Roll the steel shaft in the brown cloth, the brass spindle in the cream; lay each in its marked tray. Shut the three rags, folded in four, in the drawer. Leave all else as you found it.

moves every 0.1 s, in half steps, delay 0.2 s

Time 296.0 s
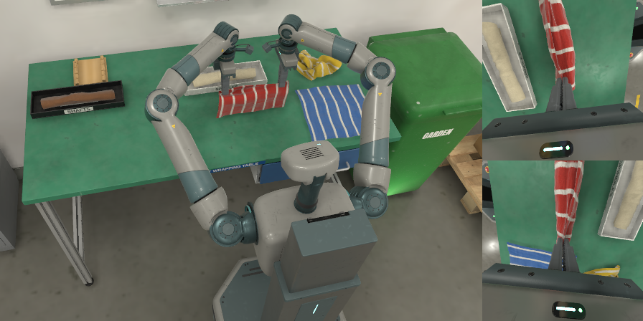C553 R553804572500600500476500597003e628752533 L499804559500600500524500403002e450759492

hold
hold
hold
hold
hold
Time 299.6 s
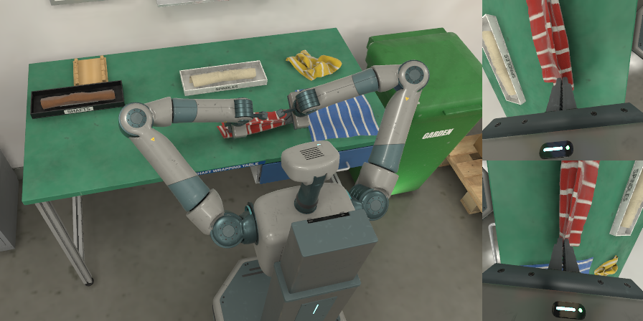C553 R561825543488588547479452585003e650745522 L506825529489588547521548415002e433756475

R508530471514500502500 L507530471513500504500
R507524477510500501500 L505522476510500503500
R505516483506500502500 L503516482506500502500e508498507
R503508488504500501500 L503508488504500501500
hold
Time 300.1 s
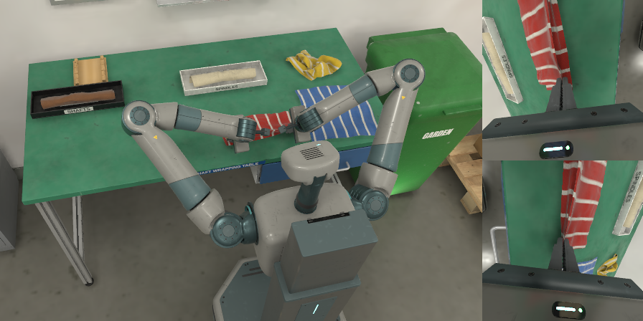C553 R562832537487582555480443580003e646744523 L507832524487582555520557420002e435757477

L501500496
R501500498
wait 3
R502496499 L501496498
R502496499498500499500 L501494496498500499500
R501492496496500499500 L502488494494500498500
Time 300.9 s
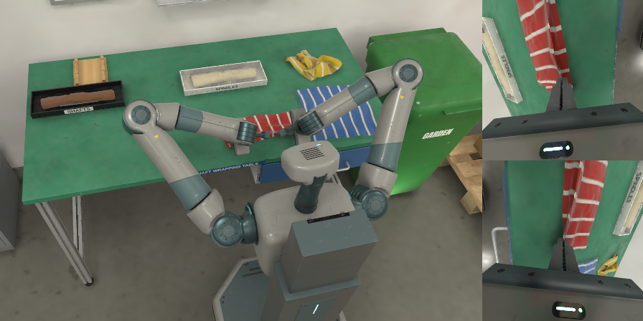C553 R562833537486582556480443580003e646744523 L507833523486582556520557420002e435756477

R501490496494500498500 L502484492490500497500
R502488494492500498500 L500480492488500499500
R502486494490500497500 L501478490488500499500
R502488492490500497500 L501480488488500499500
R502490492492500498500 L504486487488500497500
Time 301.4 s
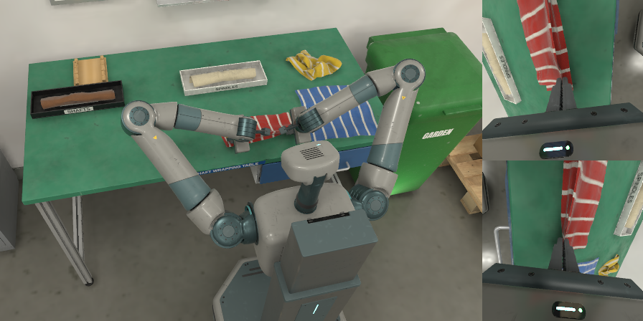C553 R562831536487584553480446581003e647744523 L508830522488585551520553418002e434755476

R502496492 L503494484
R503502490496500499500 L503504482494500498500
R503506488e498498499 L504512480
R505508489 L506516479
R505510489 L506516481
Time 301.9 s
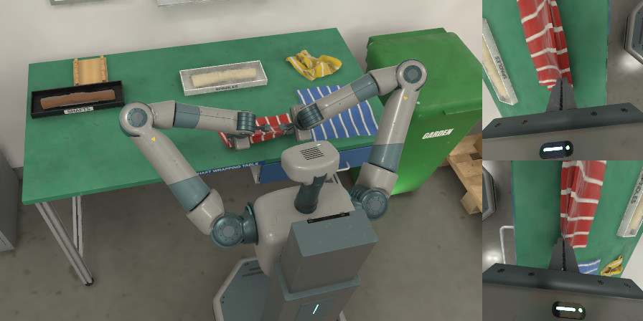C553 R563831535488587549479450584003e648744522 L508829519489588546521547415002e434755474

R505508491 L505514483
R502506492 L502512486
R502504494 L501508490
L500504494
hold
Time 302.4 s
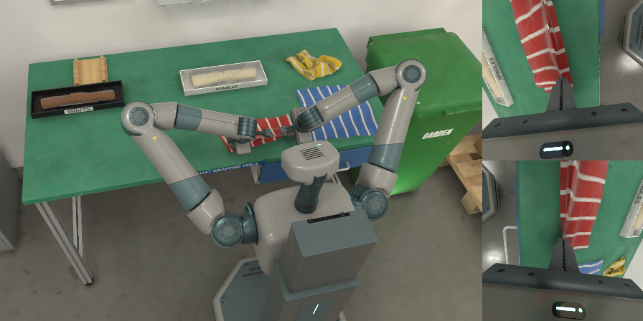C553 R563832533488587548479450584003e648744522 L509832517489588546521547414002e434755476

hold
hold
R502498499500502500509 L501498498499500502510
R502498501500502500510 L500498500499500502506
R499496502500500500505 L499496502
R499496504 L499496504500500500506
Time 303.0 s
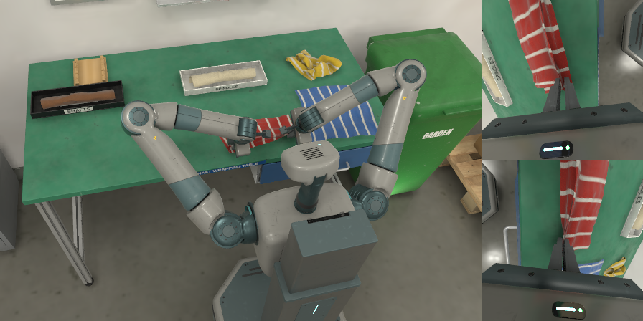C553 R563833533488587548479450584013e647744522 L509833516489588546521547414009e434755476

R498494506500500500504 L498494506
R498494506500500500510 L498494506500500500504
R499492504 L499492504
R499488502 L500488500
R502482494 L502482494e501488490
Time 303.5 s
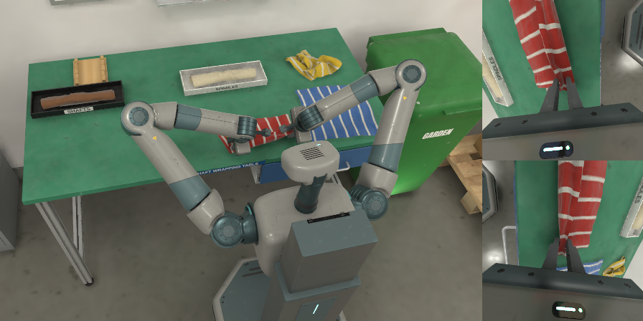C553 R563832534488587548479450584017e648744522 L509832517489588545521547414017e434755476

R503474488 L503474488
R505470483 L505470485
R504466480 L505466483
R504466480 L505466483
R504466480 L506464481
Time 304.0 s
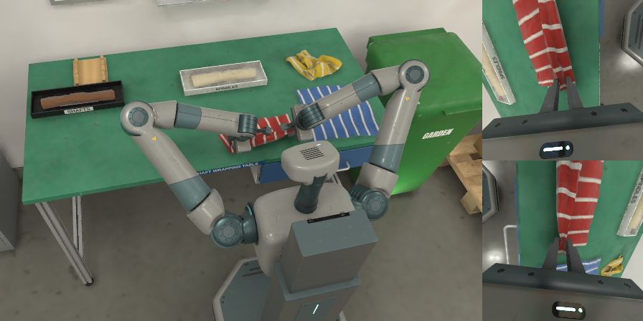C553 R563828533488587548479450584017e649743521 L509828516489588545521547414017e434753474

R504466480e509480478 L506466481
R506466481 L506466481
R505472483 L505470485
R504476487 L503476488
R503486490 L502486492
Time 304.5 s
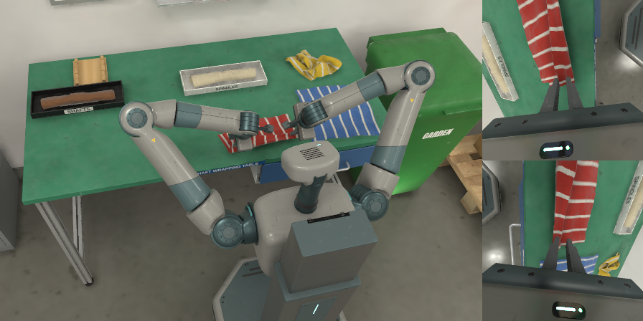C553 R564822530488587548479450584017e651739517 L510822513489588546521547414017e435749470

hold
hold
hold
R501498498496500499504 L500498500496500499504
R500500500490500497514 L498500506490500497514
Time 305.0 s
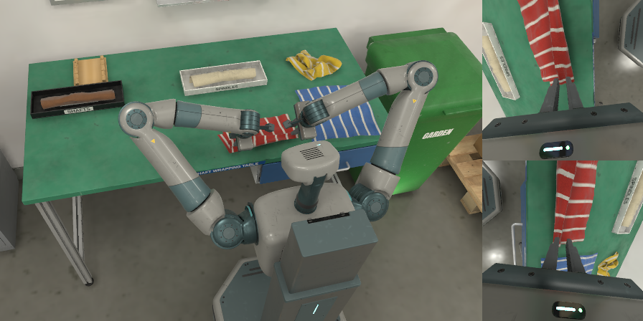C553 R565820528488587548479450584017e652737515 L510820512489588545521547414017e435748469

R497502503478500496500 L496502513481500494500
R496504505469500493508 L494506519471500492508e487528515
R496508505461500491500 L495508524465500492500
R496512505457500490500 L495512524463500491500
R497520503461500491500 L497518518467500492500
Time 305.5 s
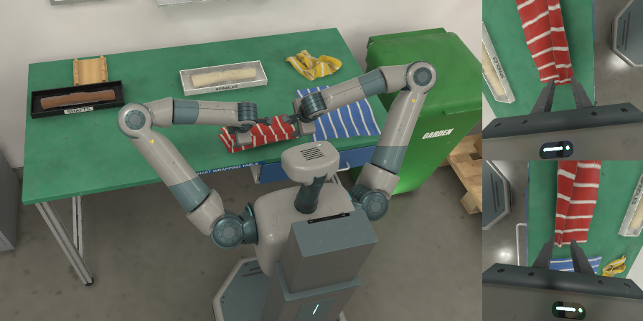C553 R564820529490592538478461589039e652740517 L510820514491593536522537410039e434750470

R498526501467500492500 L497528512471500492500
R500534500473500492500e485530529 L498534506475500493500
R501536498479500494503 L499538502479500494503
R501532498485500495500 L500532500484500497500
R501524498490500497500 L501524498490500499500
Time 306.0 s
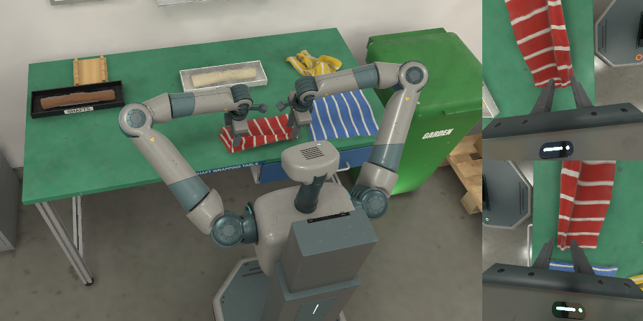C553 R564825530496599515476485596039e650747524 L509825517497599515524515404039e432757475

R501514498494500498500 L501514498494500498500
hold
R501502498
hold
hold
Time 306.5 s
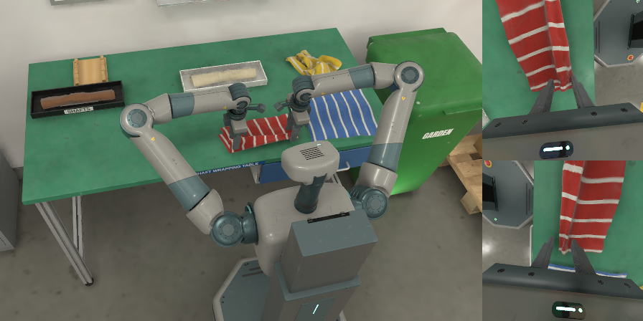C553 R564829530498600509476491597042e649750526 L509829517498600509524509403042e432761478

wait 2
R499498502500500500484 L501498498500500500484
R498498506500500500471 L501498498500500500471
R497498510
R497498510
R498498508
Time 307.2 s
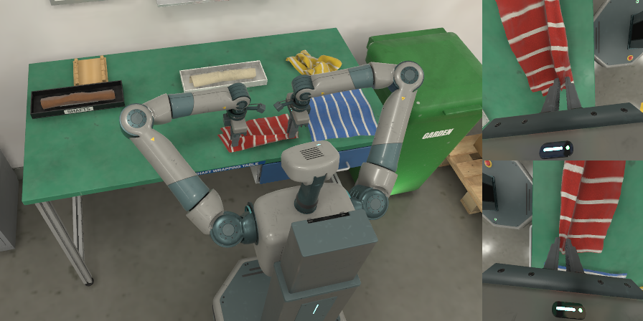C553 R563829531498600508476491597013e649750527 L509829517498600508524509403013e432761478

hold
hold
R501498498500500500487 L501498498499500502493
L500498500499500502493
L500498500500500500495
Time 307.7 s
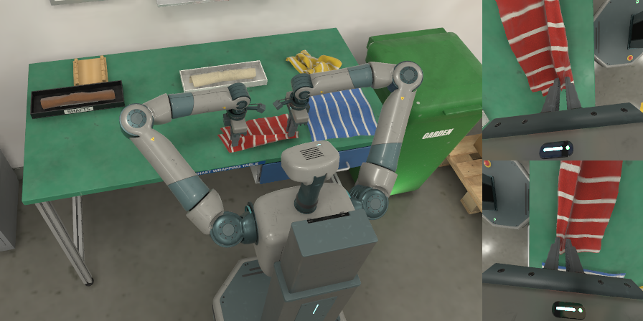C553 R563829532498600508476491597000e648750527 L509829517498600508524509403009e432761478

hold
hold
hold
hold
hold
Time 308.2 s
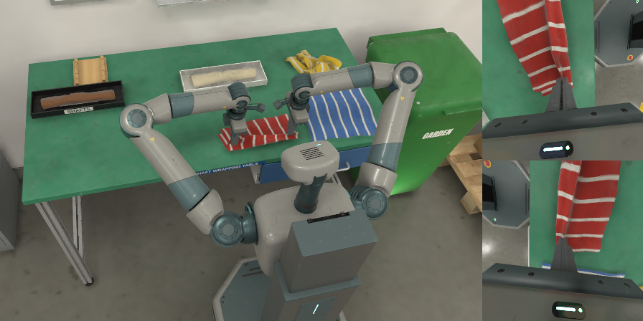C553 R563829532498600508476492597000e648750527 L509829518498600508524508403002e432761478

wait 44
R500500500
hold
hold
hold
R501496498502500501518
R501494498502500501534
R501496498
R501502498500500500500
R502510499
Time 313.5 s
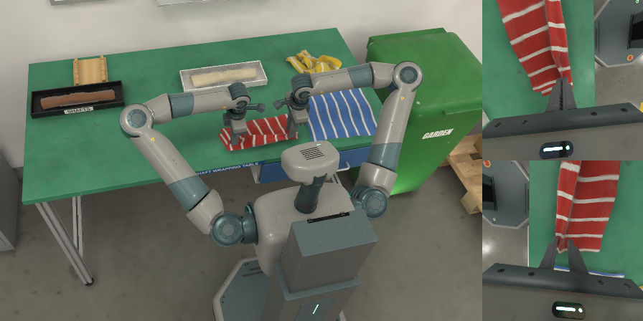C553 R563829532498600509476491597034e648750527 L509829518498600508524508403002e432761478

R503518497
R501522496
R502522494500500500496
R499518496
R501512496500500500490
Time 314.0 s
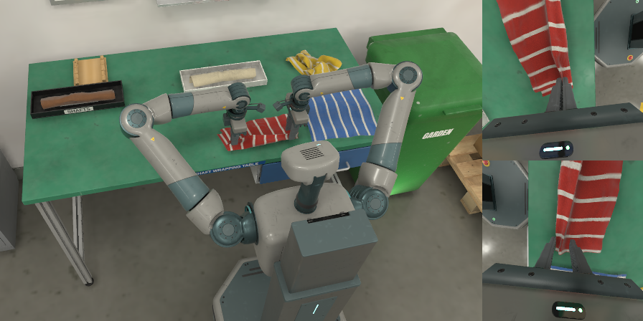C553 R563831532498600509476491597034e648751528 L509829518498600508524508403002e432761478

hold
R501502496500500500493
R501500496
R502500494500500500494
R502498494500500500494
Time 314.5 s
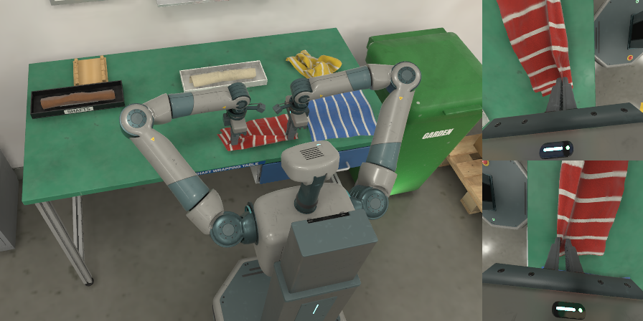C553 R563834531498600509476491597013e648752529 L509829518498600508524508403002e432761478

R502498494500500500495
R502498494
R502498494
hold
hold
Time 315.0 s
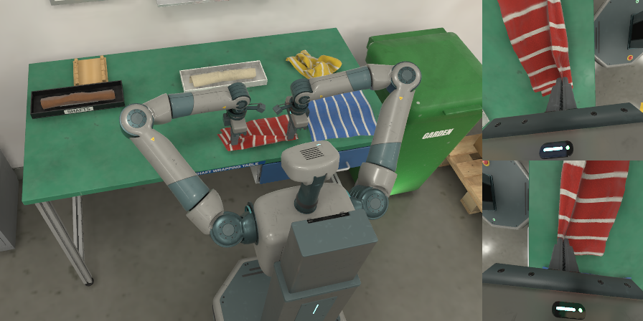C553 R563834531498600508476491597002e648752529 L509829518498600508524508403002e432761478

hold
R500492500 L500494500
R499484504502500501500 L499488504502500501500
R497472510 L499478510
R495460517504500501500e501486490 L497466516504500501500
R495446524504500501500e502482486 L496456522504500501500
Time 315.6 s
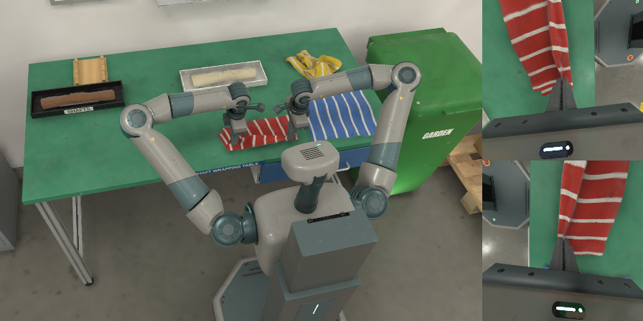C553 R563833531498600508476491597002e648752528 L509829518498600508524509403002e432761478

R493436529506500502500e500478485 L495446526506500502500e510476493
R493430531506500502500e498478485 L492442527506500502500
R492428535506500502500 L493440531506500502500
R491432539506500502500 L492442535506500502500
R489434545 L490444543
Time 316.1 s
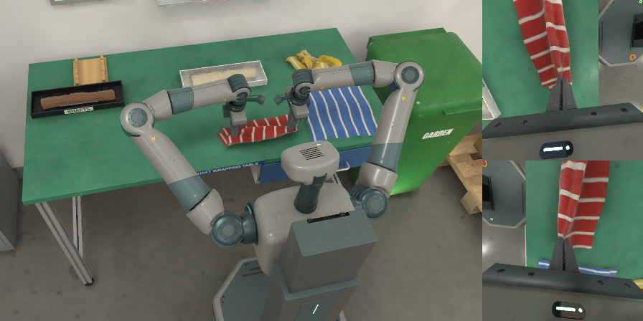C553 R562823535497599511476489596002e649748526 L508821522498599511524511404002e433758477

R487440550504500501500 L488448549504500501500
R486444556504500501500 L486450554504500501500
R484450560504500499500 L484452560
R486452563 L484452562504500501500
R486452563504500499500e470494504 L484452562e527488516
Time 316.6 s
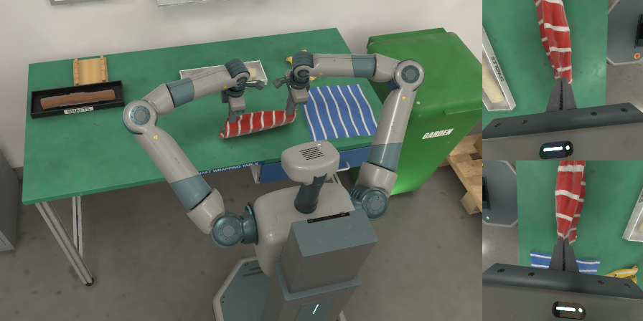C553 R560811544496599513476486596002e647746525 L505810531497599513524514404002e436755477

R486452563504500501500e470494504 L484452562504500501500
R484452562506500502500e468494503 L486454563
R483454564e465496506 L485454564506500502500
R485460566506500502500 L485460566506500502500
R484466570508500502500 L482466568508500502500
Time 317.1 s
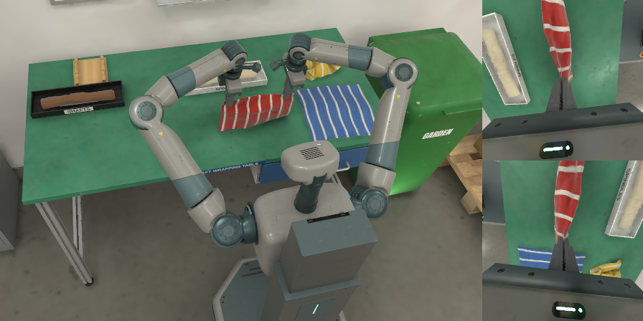C553 R557802557496599515476484596002e641745525 L502801543497599515524515404002e441753480

R483474572510500503500 L481476572510500503500
R483482572512500503500 L482482574512500503500
R484490570512500501500 L484490570512500503500
R484496562512500501500 L484494562512498503500
R488496549 L488496549510500503500
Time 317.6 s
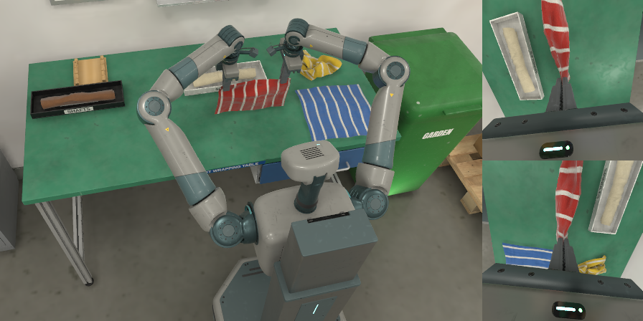C553 R554796571495598519476480595002e635745527 L499795557496598519523520405002e446752484

R492496533508500502500 L490496533508500502500
R494496519 L494496519506500502500
R498498508
hold
hold
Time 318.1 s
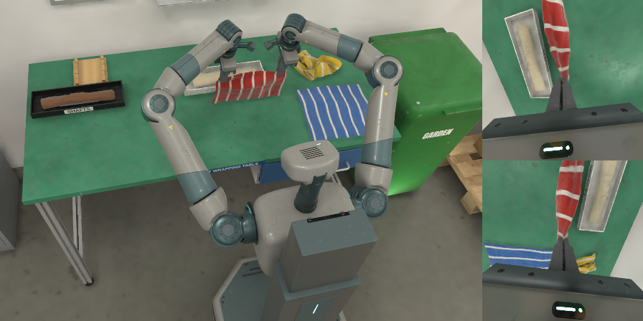C553 R551795580494597525476474594002e631747529 L496795567494597525523525406002e448753487

hold
hold
hold
hold
hold
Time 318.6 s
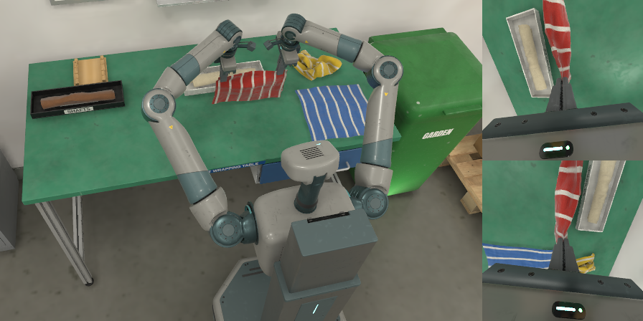C553 R551795581494597525476474594002e631747529 L496795567494597525523526406002e448753487

hold
hold
hold
R496498499502500501500 L496498499502500501500
R489498501504500501500 L489500501504500501500
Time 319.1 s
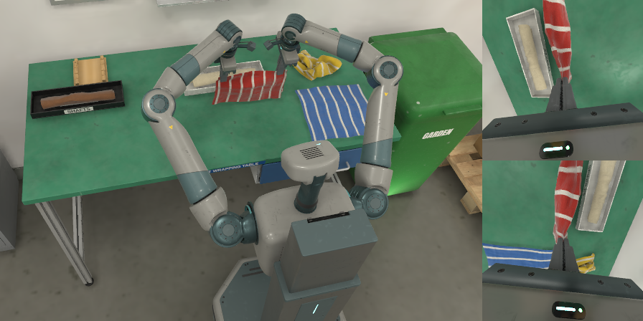C553 R551795581494597525476474594002e631747529 L496795567494597525523526406002e448753487

R478500504508500502500 L479500502508500502500
R467500505510500503500 L467502505510500503500
R456502508513500504500e470494497 L457502506513500504500
R447502510515500505500e465494498 L449504510516500503500
R443502510517500505500 L443504510518500503500
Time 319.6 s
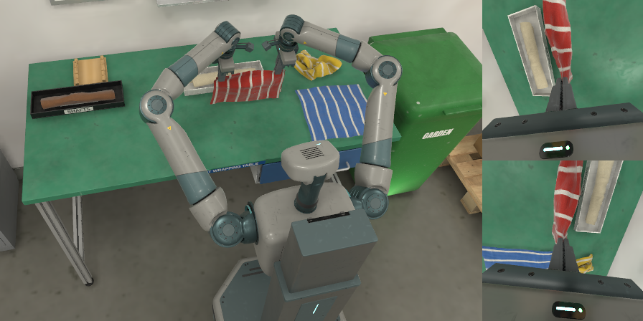C553 R548796581493596528477471593002e630747529 L494795568493596528523529407002e446754486

R440500512519500506500 L440504512518500503500
R440502512519500506500 L440504512517500505500
R440502512520500504500 L440504512517500505500e459514469
R443504508519500506500 L443506508519500506500
R446508505519500506500 L446508505519500506500
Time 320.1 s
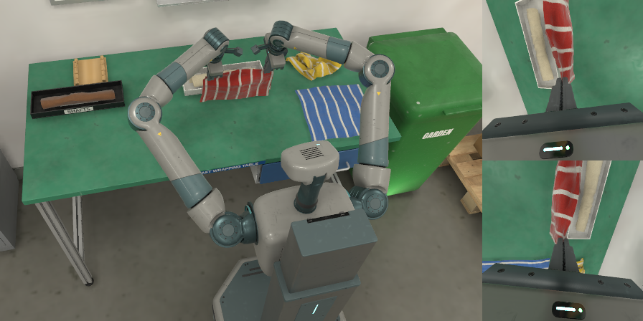C553 R537796584491592538478461589002e623745528 L483796570491592538522539411002e438757481

R455514497519500506500 L455514497519500506500
R465520492521500506500 L465520492519500506500
R477530481519500506500 L477530481519500506500
R487534473519500506500 L487536473520500504500
R495540467515498505500 L497540468518500503500
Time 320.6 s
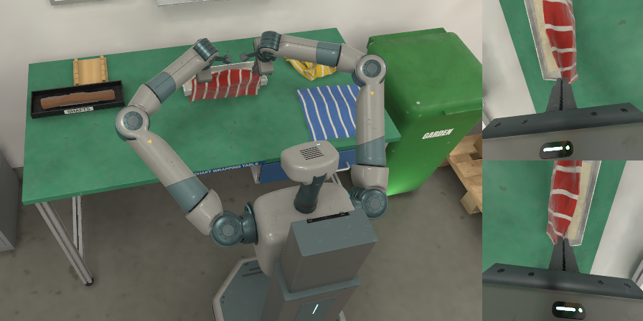C553 R527799585488586550479449584002e617745528 L473799571488586549521551416002e429760474

R502540465513498504500 L502540465514500502500
R506542464512500503500e509494496 L506542464512500503500
R509542463512500503500 L509542463510500503500
R511542462510500503500 L511542462510500503500
R512542460510500503500 L512540460510500503500
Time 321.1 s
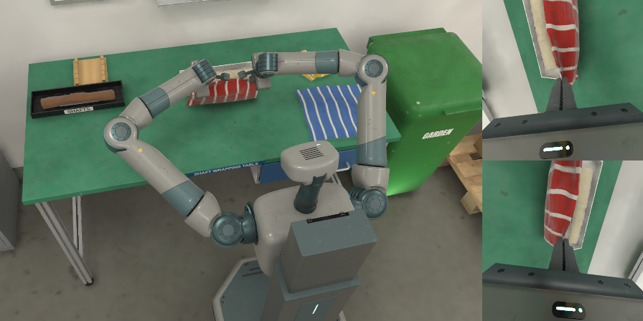C553 R525806579485580559481439577002e619744527 L471806566485580559520561423002e421765467

R512542460508500502500 L512540460510500503500
R512540458508500502500 L512540458508500502500
R512538458508500502500 L512540458508500502500
R513538456 L513538456
R513538456506500502500 L513538456506500502500e487512486
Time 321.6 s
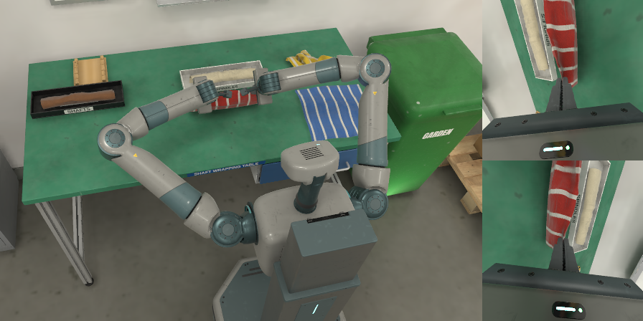C553 R527816571484575564482434573002e620743526 L473816558484575564518566428002e416770463

R513540456506500502500 L513538456e487514488
R513538456 L513538456504500501500e487512488
R514538454504500499500 L514536454504500501500
R514536452504500499500 L514534454504500501500
R515534450e482498499 L514532452
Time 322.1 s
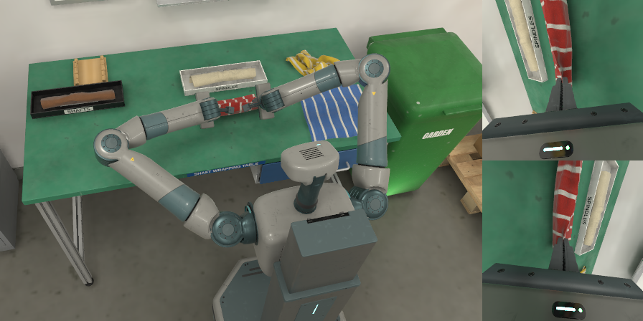C553 R529823564483572567483431570002e620743526 L475823550483572567518569430002e414772460

R515530450e482498497 L515530450
R515526450e484496497 L515528448
R514524452e484500499 L515524450500500500500
R513520456e485500500 L513520456
R510516465e487502500 L510514465
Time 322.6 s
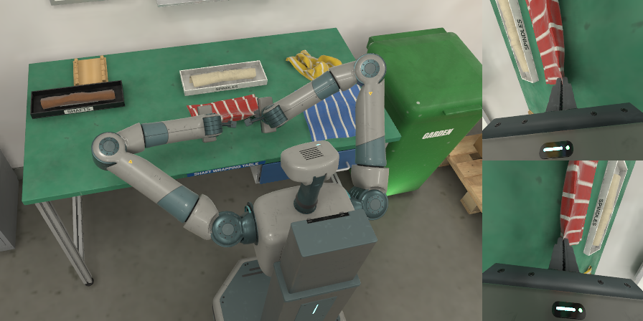C553 R532829555483571569482429569002e616742526 L477829541483571568517570431002e412774459

R507510475e490502499 L507510475
hold
hold
hold
hold
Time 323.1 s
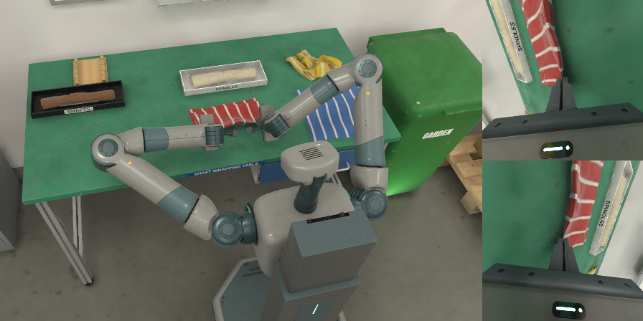C553 R533833548483571569482429569002e614742525 L479833535483571568517571431002e412775458

R502498499501500502510
R502496499499500502507 L502496501500500500506
R502496501 L501494502
R501494502498500499505 L501492502500500500506
R501492504 L501492504
R501492504498500499504 L501492504498500499504
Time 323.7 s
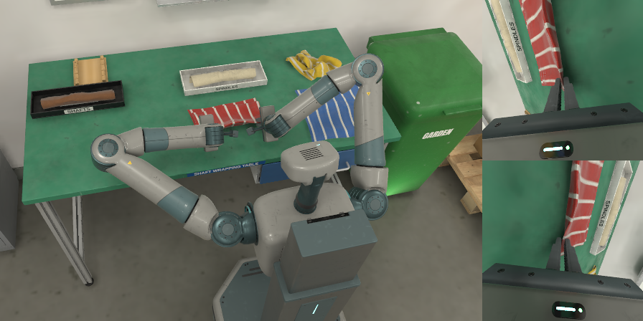C553 R533833548483571568483429569008e614742525 L479833535483571568517570431007e412775458

R501490502498500499500 L501490502
R502490499494500498500 L502488499494500498500
R505484491490500497500 L503484488490500499500
R507480483487500496500 L505480483486500498500
R509478476482500497500 L507476475482500497500
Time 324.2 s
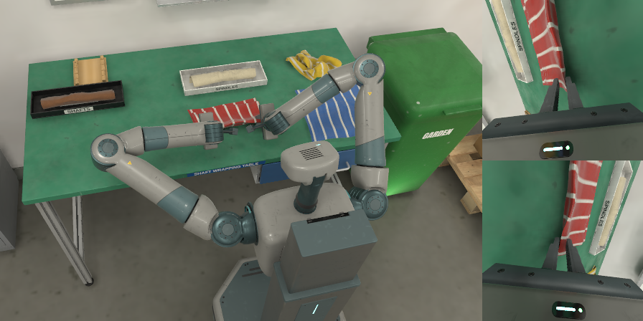C553 R533831549483572567482431570017e615742525 L478831535483572567518569430017e412775458

R508476473480500496500 L510476474481500494500
R507478475482500497500 L509478476483500495500
R504482478486500498500 L508482479487500496500
hold
L504492493494500498500
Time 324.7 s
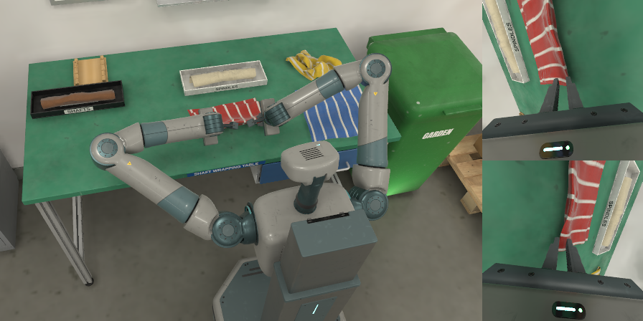C553 R534827545485579559481439577017e620740524 L479828531485579559520561423017e413771456

R503496497498500499500 L503496497
hold
hold
hold
hold
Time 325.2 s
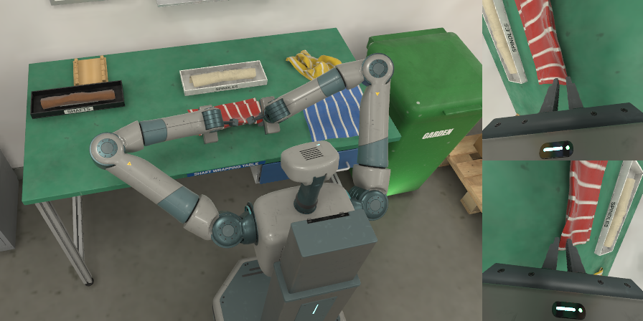C553 R534826544486582556480442579017e621740524 L480826530486582556520557420017e413770456

hold
hold
R504500499
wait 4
R508492502498500499500 L504492501498502501500
R515486506494500498505e521498500 L505486504493506502504
R530474513487500496500e542500500 L508474509486512504500
R544462521480500496504 L511462512480516505504
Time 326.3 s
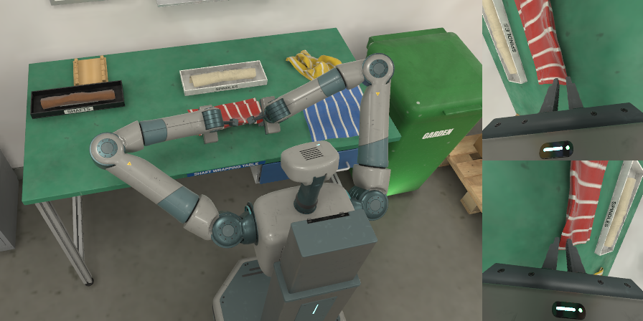C553 R535826544486582556480443579017e621740524 L480826530487582555520557420017e413770456

R557450527473500494500 L516450517472522504500e527466521
R568442532469500493503 L519442520467526505504
R577440537469500493500 L522440523465530504500
R582442539469500493500 L528446525467532505500
R588450540475500493500 L536458527471536506500
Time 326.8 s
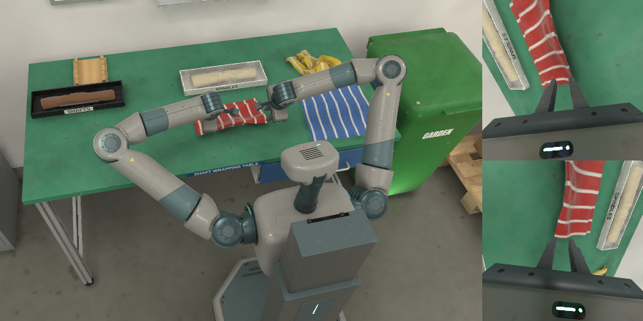C553 R542819548489589544478454586029e633741524 L481819533490589544509545411029e416765459

R593460544479500494504e569524499 L545472530477540506504
R599470546483500495500e570526497 L551484532483542508500
R602478549487502496500e570528496 L557494533486544506500
R602480549488500497500e570530496 L559500532488546505500
R604482549488500497504e566532496 L561502534488548505504
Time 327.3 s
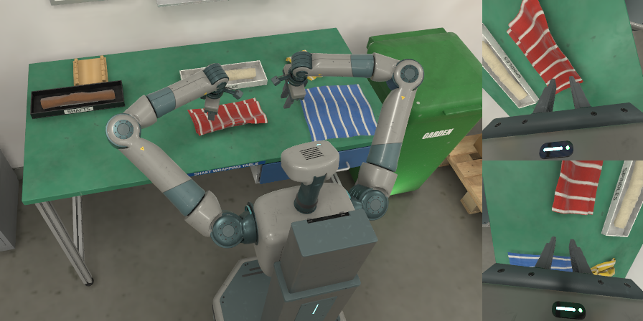C553 R559810557493596528477471593033e648746524 L488812538495596528485528405033e425760468

R604482549488500497500e560530495 L561502534490548505500
R604484549488500497500 L561504534490548505500
R604484551490502497500 L561504534490548505500
R604484549491500495504 L559504534491548504504
R602482549491500495500 L559504534491548504500
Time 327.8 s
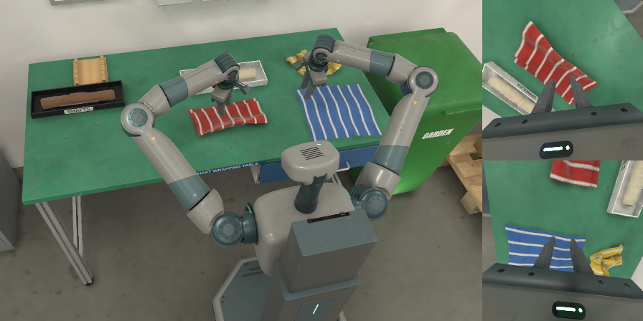C553 R579807566495598520476480595037e661752522 L500812545499598521455519413037e434760480

R602482549489500495500e530520496 L559504532489548503500e561508555
R602480549488500497500e524518497 L559504534488548505500
R602482549488502497505e520516497 L559502534490548505504
R602480549490500497500e516516501 L557504533490548505500
R602482549491500495500e509514505 L557504533490546505500
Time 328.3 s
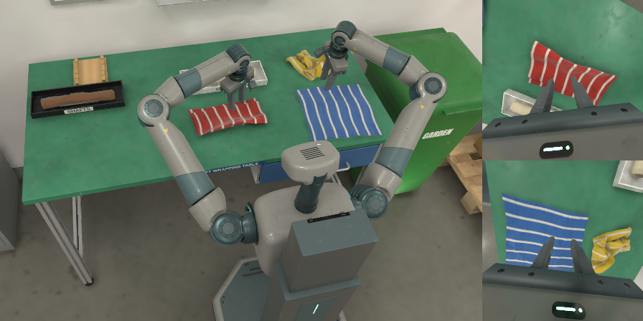C553 R599804577497599512476487596041e670757521 L511813552502599513429511431041e445762491

R602482549491500495500e502510507 L557502533490546505500
R600482548489500495503 L555502533490546505504
R593482544490500497500 L552502530491544504500
R581484538492500498500 L545502526491538504500
R562488529495500496500 L534502520493530502500
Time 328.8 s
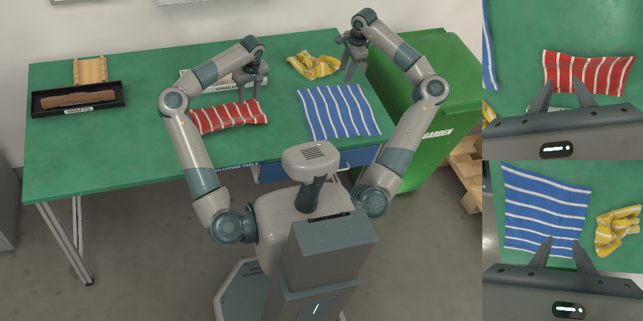C553 R619801587498600505476495597049e672759521 L523814559501600505410503456049e459764501

R544490519 L523500513495522503500
R524492511499500498500 L513500506
R512494503
hold
R501498498
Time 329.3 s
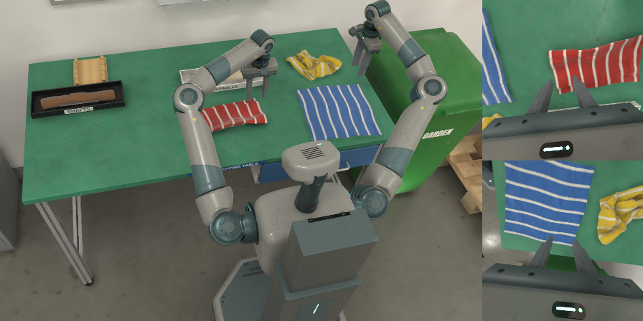C553 R632799593500600500475499597049e671760523 L530815564500600499403500475049e469766506

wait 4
R495496496 L497498497
hold
hold
L497498497
hold
